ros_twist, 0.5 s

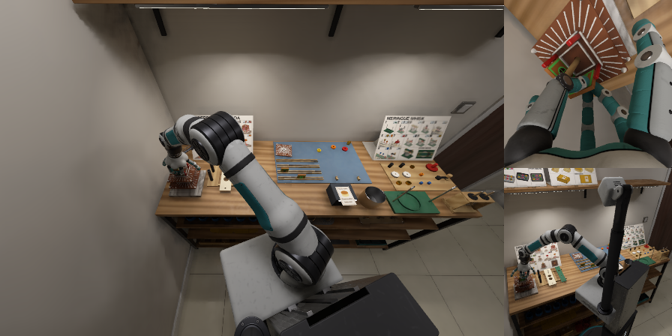R 661 332 1042, 14 15 -98, -92 38 -7, 3, tips 0 -10 146, 89 -29 145, 6 7 147, -6 8 146, -89 -29 145. Base. Camera 14 163 1761, 58 -22 -78, -35 -94 0

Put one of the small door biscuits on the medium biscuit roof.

twist: {linear: {x: 0.000, y: -0.001, z: -0.007}, angular: {x: -0.02, y: 0.01, z: 0.00}}
gripper: {position: 0.000}
thumb: {thumb_x: 0.000, thumb_y: 0.000, thumb_z: 0.000}
index: {index_x: 0.000, index_y: 0.000, index_z: 0.000}
middle: {middle_x: 0.000, middle_y: 0.000, middle_z: 0.000}
ring: {ring_x: 0.000, ring_y: 0.000, ring_z: 0.000}
little: {little_x: 0.000, little_y: 0.000, little_z: 0.000}
cmd_vel: {linear: {x: 0.000, y: 0.000}, angular: {z: 0.000}}
